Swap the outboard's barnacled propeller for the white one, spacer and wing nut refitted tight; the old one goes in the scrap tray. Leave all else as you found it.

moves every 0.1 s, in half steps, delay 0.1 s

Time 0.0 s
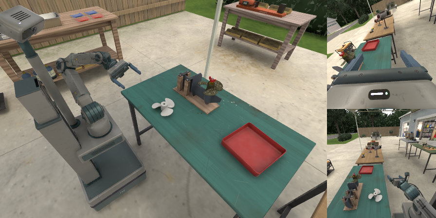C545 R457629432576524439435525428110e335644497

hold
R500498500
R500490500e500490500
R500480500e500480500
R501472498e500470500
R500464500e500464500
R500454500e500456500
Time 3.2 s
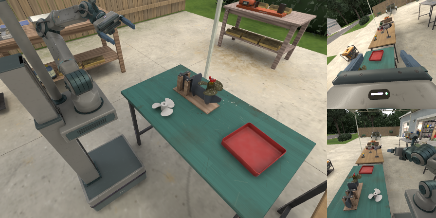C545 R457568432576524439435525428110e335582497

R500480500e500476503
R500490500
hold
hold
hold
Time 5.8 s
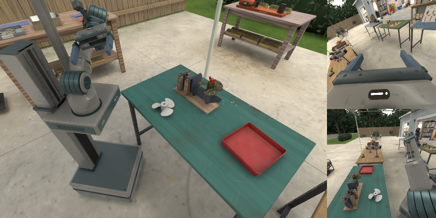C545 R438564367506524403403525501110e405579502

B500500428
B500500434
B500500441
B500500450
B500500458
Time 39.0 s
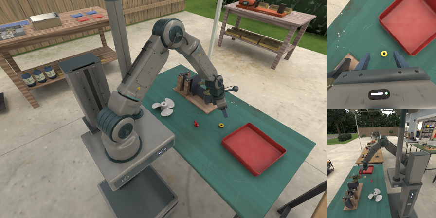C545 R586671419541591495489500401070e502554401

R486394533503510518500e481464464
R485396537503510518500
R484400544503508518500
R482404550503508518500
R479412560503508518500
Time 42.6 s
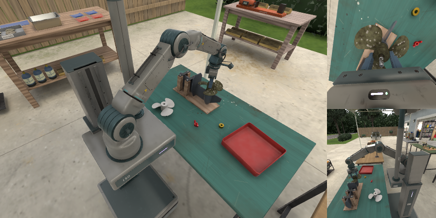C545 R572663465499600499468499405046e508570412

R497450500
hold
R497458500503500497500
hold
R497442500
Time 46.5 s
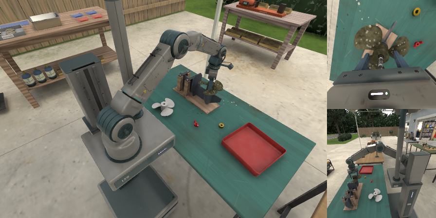C545 R572664465501600501468501405070e509571412

hold
hold
R500500500500500500460
R500500500500500500460
R500500500500500500460
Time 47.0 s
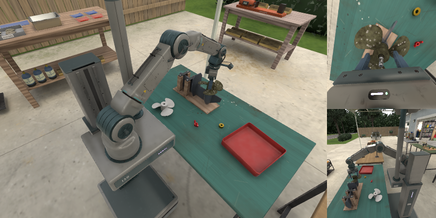C545 R572664465501600501468501405046e509572412

R500500497500500500490
R500498497500500500490
R500490497499500502490
R500482497499504502500
R500480500500528500500
R500478500500556500500
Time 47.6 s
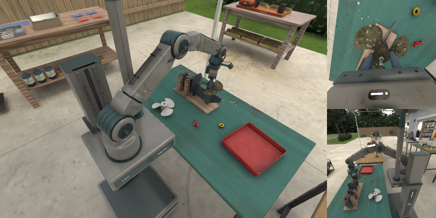C545 R572664465499600500466500406046e509572412

R500478500500584500500
R500476500501604498500e478498521
R501476498500614497500e474500522
R501476498500614497500e479502522
R501476498500614497500e480502518
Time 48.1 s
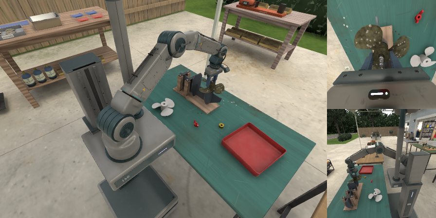C545 R573663465499600500408499461046e505573417

R500476497501614498500e482500516
R500476497501614498500e482502516
R500476497500612500500e484506516
R498476496500598500500
R498460496500576500500
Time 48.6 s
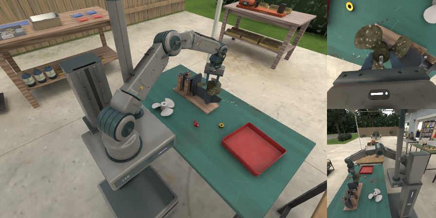C545 R574662465499600500417500555046e502576421

R497462497501544498500
hold
hold
hold
R494468498501476498500
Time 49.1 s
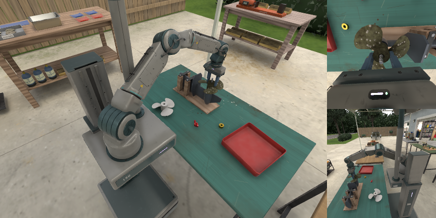C545 R574661465499600499434500576046e500574422

R494466498501452498500
R494466498501426498500
R494466498501412498500e519502492
R494468498501404498500
R494468498501402498500
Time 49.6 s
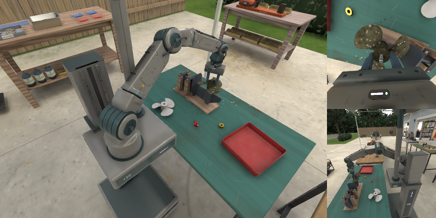C545 R574660466499600499406500533046e501571419

R494470498500400500500
R495468496500402500500
R497470495500402500500
R497472495501404498500e520506491
R497470495501404498500e519506492
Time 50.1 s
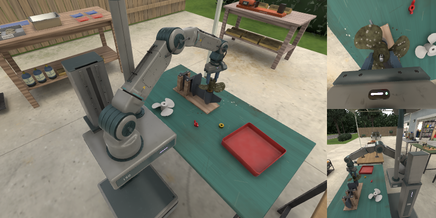C545 R573658466499600499414499450046e505569414

R498470496501406498500e520504491
R498472496501418498500
R498474496501440498500
R498474499500488497500
R500474500500534497500
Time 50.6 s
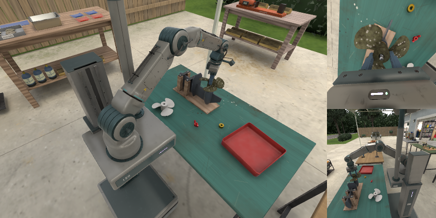C545 R572657465499600500463499407046e508569411

R500474500500574497500
R500474500501594496500
R500474500500602497500
R501474498501604498500e485510524
R501474498501604498500e484508526
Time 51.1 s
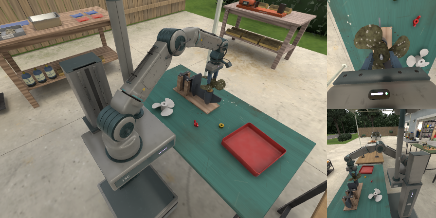C545 R573656465499600499412499452046e505571415

R501476498500604497500e485506521
R500476497500604497500
R500476497500604497500
R500476497501602498500
R498476496500602500500
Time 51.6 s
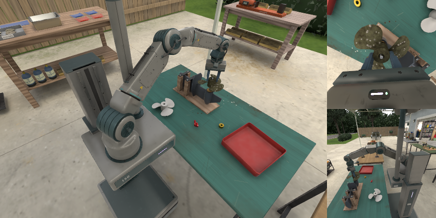C545 R574655466500600500408500540046e502573419

R498476496500602500500e485508519
R498476496500604500500e483510520
R495476496500602497500e485508519
R495478496501602498500e487504513
R495478496501602498500e493504512
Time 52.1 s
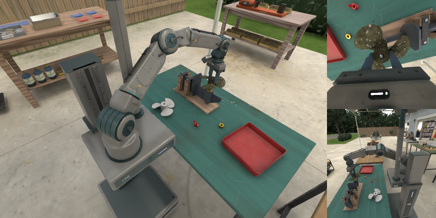C545 R574654465500600499474501596046e498575424

R495478496501600498500e497496503
R494478498501586498500e498494499
R494480498503568500500e498494499
R494480498502540501500e500498500
R496482499502516501500e501496498
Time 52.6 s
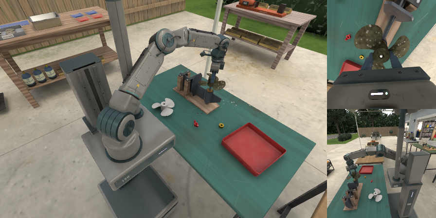C545 R574653464500600499545501589046e497576425

Re503496497
hold
R494482501503496500500
R494480501502482501500
R494480501500462500500
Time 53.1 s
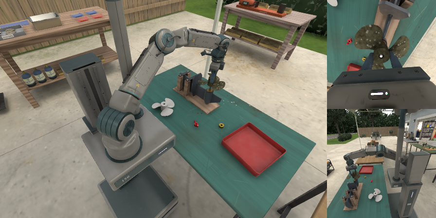C545 R574653464500600499545501589046e497576424

R496478502500442500500
R496476502502428501500
R496476502502422501500
R496474502502420501500
R496474499502420501500
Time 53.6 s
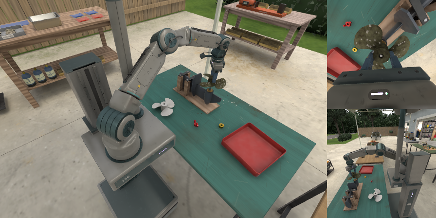C545 R574653465500600499489501599046e499574422

R496474499502418501500
R496474499500420500500
R494472501500420500500
R493472499500422500500e506490492
R494472498502422501500
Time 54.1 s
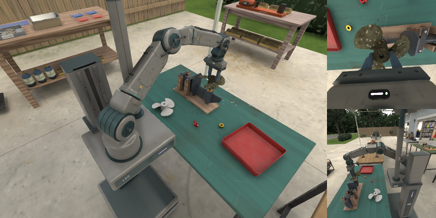C545 R574652466499600499428500569046e502571418

R494472498500422500500
R494472498501422498500
R494472498501424498500
R495470496500424500500
R495470496500422500500
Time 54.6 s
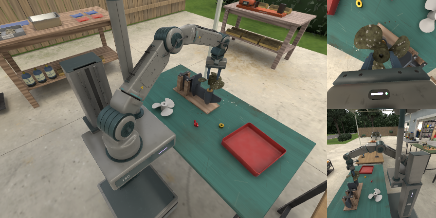C545 R573651466500600499400500509046e504569415

R495470496500422500500
R495470496501424498500e508494494
R495470496501424498500
R497470495500422497500
R497470495500422497500
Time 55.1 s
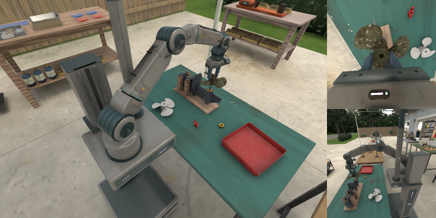C545 R573650466499600500417499444046e506568412

R497472495500424500500
R497492497499426502500
R498500499499436502500
R497498497500450500500
R498496496500470500500
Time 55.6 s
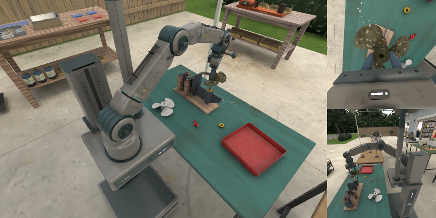C545 R573646465500600500463500407046e508566408

hold
hold
hold
R497478500
R497458500
R498436499
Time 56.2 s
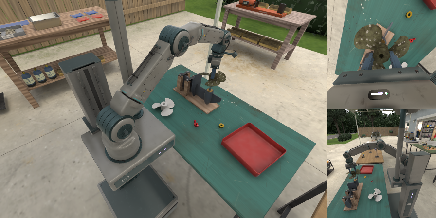C545 R573644465499600499468499405046e508566408

R501428493
R512454473e495480488
R525482448e499478479
R538506422
R545512408
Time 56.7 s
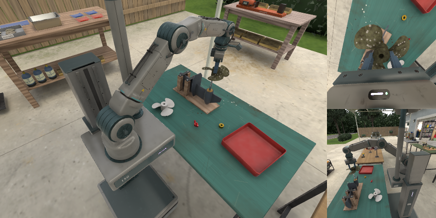C545 R576635458499600500468500405046e508561403

R547524402
R548530404
R546534406
R546536406
R546538406498498499500e525506469
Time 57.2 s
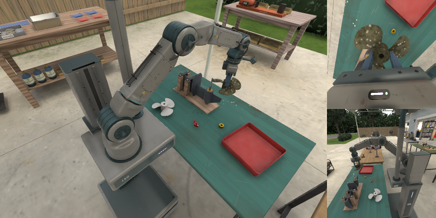C545 R588643434499600500468500405046e515559392

R545540408e527510470
R542542411e529514467
R544542409e534518465
R545546408e536522465
R545548410e538526464
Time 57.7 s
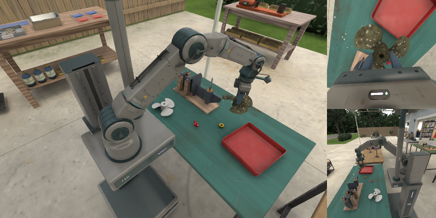C545 R599654411500600500469499405046e523563383

R544548412e538530464
R541550412e539534465
R543554413
R542556418500498500500
R538562422
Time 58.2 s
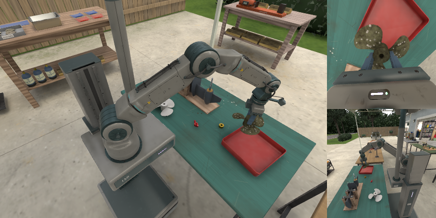C545 R610669388500600500469499405046e533573373

R533562431
R522556451
R512544473
R505524491
R501506498
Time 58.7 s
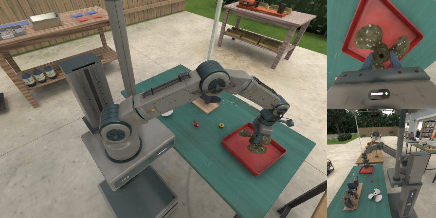C545 R616683375499600500469500405046e539583367

hold
hold
R498494499
hold
hold
R498494499
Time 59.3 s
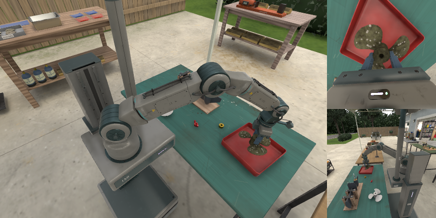C545 R616684375499600500469499405046e539583367

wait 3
R504514501
R510534503
R509554502
R503556503e514540509
R497546500e510530510
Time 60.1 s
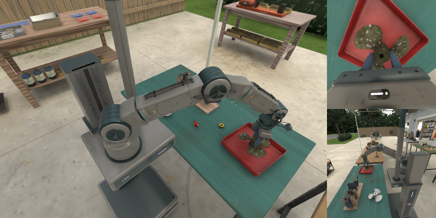C545 R618692375499600500469499405046e542590368

R499530502
R500512500
hold
hold
hold
hold
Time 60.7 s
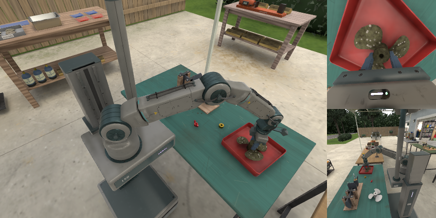C545 R618698376499600500469499405046e543593369

hold
hold
hold
R500500500500500500524
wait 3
Re500498490
Re503498474
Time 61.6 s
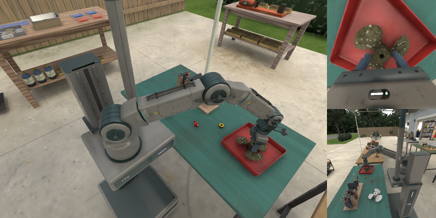C545 R618698376499600500469499405070e543594368

R498500499e505498460
Re504500454
Re505504453
R500500500e507510454
Re506512455
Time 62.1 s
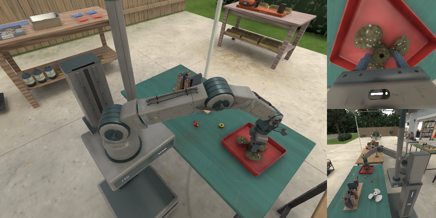C545 R618698376499600500469499405070e544594357

Re504514457
Re503516456
R500496500e500514459
R500482500e499500473
R496470502
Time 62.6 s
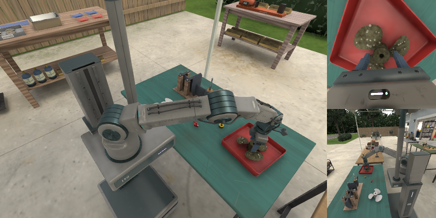C545 R618697376500600500469500405070e545597348

R488462508
R472460518500496497500
R445462535499490494500
R422466550499482494500
R410470558498472493500
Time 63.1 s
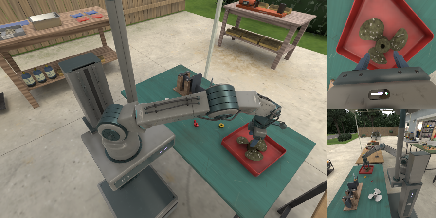C545 R610688381502600499474500404070e540582347

R408476562498464490500
R404480563497462487500
R404482563500462487500
R405482565502462488500
R405484565502462488500
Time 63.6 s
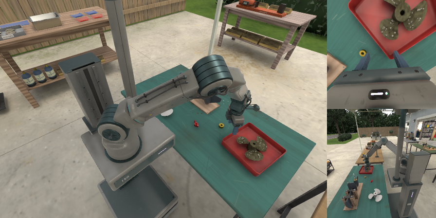C545 R587682397512599500505500400070e530564354

R404486566502462488500
R403486565505462488500
R404488563505462488500
R404490566505462488500
R403490571506462489500
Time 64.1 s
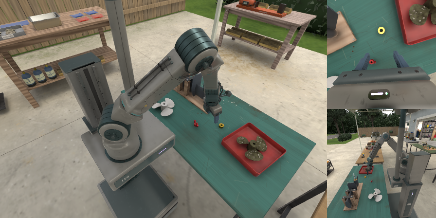C545 R562679414522597509538500407070e517551366

R403490568506462489500
R403492565508462491500
R401494566508462491500e436476562
R404496563508464491500e465488533
R406498560509464492500
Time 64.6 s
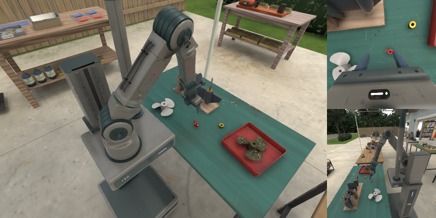C545 R538677431526594522566500425070e503544380

R407500563511464493500
R404502569511462493500
R400506571511462493500
R401510566512462495500
R404522563511468496500
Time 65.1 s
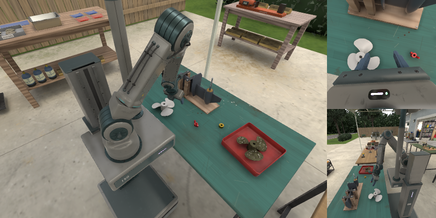C545 R514678448522590538587500450070e509550383

R413532558508476496500
R436540543507484498500
R463540524
R486526507
R496510502
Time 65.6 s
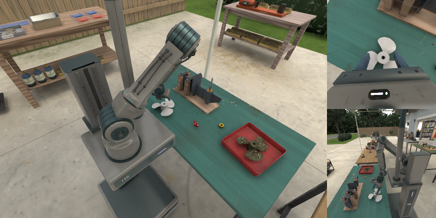C545 R497686459518587547593500464070e517562393

hold
hold
hold
hold
R504512493
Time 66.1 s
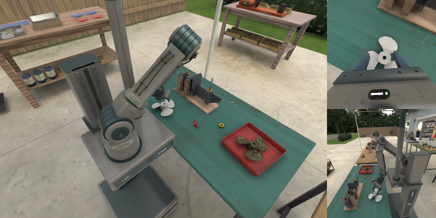C545 R497687459518587547593500464070e517563393

R507526485500498500500
R507540485
R505548491
R500544497
R500532500
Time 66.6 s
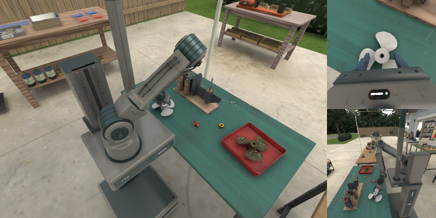C545 R498696457517587547594500465070e524573395

R500516500
hold
hold
hold
R500498500500500500460
R500498500500500500460
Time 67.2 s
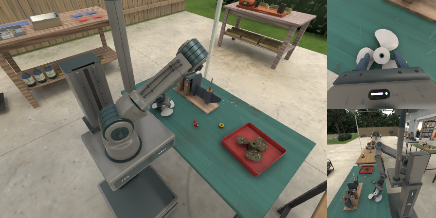C545 R498698457517587547594500465058e525575395

R500500500500500500460
R500500500500500500490
R500490500498500499490
R500470500498500499490
R506444502500502500500
R517416501503506500500
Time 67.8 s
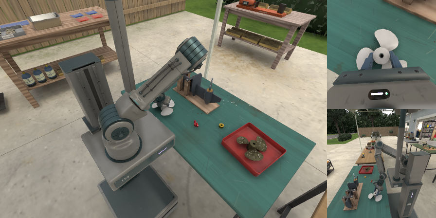C545 R498695457517587546594500465046e522569394

R534402502501512498500
R549396504500520500500
R560398508500526500500
R568400509501528498500
R569404507501526498500
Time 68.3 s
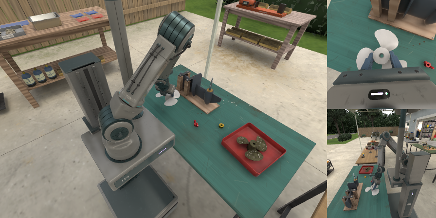C545 R510671458524587543587500451046e501544384

R572406510501526498500
R576410511501528498500e463472470
R579414511500528500500
R587420507500528500500
R589422508500528500500
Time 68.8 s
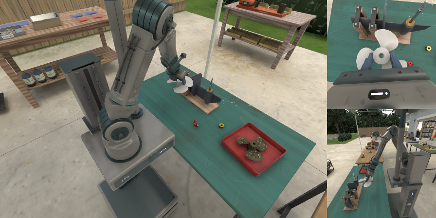C545 R529648460534587536573500432046e493537376

R592428511501528498500
R596434512501526498500
R603444510501526498500
R608456511500528500500
R609476512501526498500
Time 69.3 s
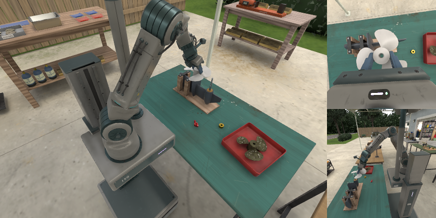C545 R554632463542587527555500416046e502541375

R601500513501520498500
R579522511501514498500
R546536507
R517534501
R500518500
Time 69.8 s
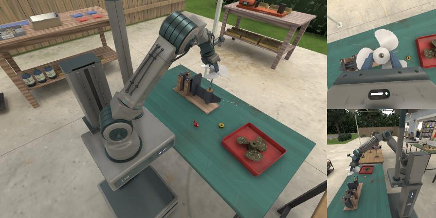C545 R574636465545587521543500410046e511550381

hold
hold
R498498499500502500500
hold
hold
